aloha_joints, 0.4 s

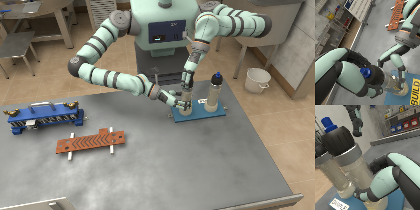R joints 70 58 -59 108 -114 18 -101, 547 0 85, -16 92 -34, 98 17 0, 37, tips 12 13 104, 18 61 105, 4 63 105. L joints 106 47 -62 98 106 -89 66, 544 0 177, 0 0 -100, -80 60 0, 47, tips 13 -9 105, 18 -69 106, 3 -70 105. Torso joints 173. Base. Camera 1146 -210 711, -68 10 -72, 17 99 -1
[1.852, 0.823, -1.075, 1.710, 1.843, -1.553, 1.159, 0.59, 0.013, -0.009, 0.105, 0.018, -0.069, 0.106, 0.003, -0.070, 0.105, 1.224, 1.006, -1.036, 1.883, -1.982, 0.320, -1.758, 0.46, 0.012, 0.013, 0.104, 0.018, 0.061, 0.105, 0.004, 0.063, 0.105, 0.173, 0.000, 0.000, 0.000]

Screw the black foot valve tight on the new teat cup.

[2.176, 0.699, -1.444, 1.645, 1.978, -1.879, 2.220, 0.60, 0.013, -0.009, 0.105, 0.018, -0.069, 0.106, 0.004, -0.069, 0.106, 1.223, 1.007, -1.036, 1.884, -1.983, 0.321, -1.757, 0.28, 0.014, 0.034, 0.100, 0.018, 0.047, 0.101, 0.003, 0.054, 0.102, 0.173, 0.000, 0.000, 0.000]
